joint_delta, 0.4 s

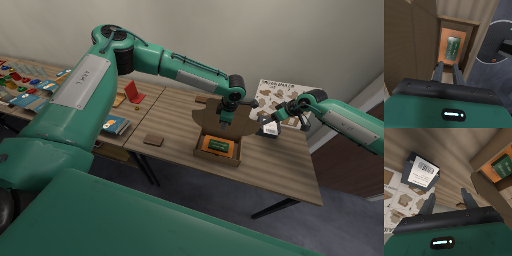R joints 74 45 -82 89 -99 61 -5, 706 -217 189, 29 32 -90, -73 68 1, 66. L joints 101 15 -112 96 94 -70 -12, 580 1 221, 9 0 -100, -100 2 -9, 24. Torso joints 774. Base. Camera 131 20 710, 61 18 -77, 29 -96 0

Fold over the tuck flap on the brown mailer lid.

R500500500499500500499500 L554498553428596417415481 T499 B500500500
